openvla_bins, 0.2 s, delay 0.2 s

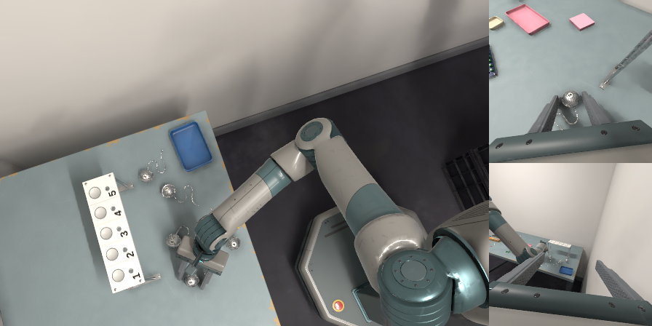R 263 -430 938, -81 57 15, -54 -82 19, 128. L -150 334 1281, -28 64 71, -92 -39 -1, 58. Camera 1349, 0 -21 -98

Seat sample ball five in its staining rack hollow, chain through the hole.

128 128 128 128 128 128 255 128 128 128 128 128 128 78
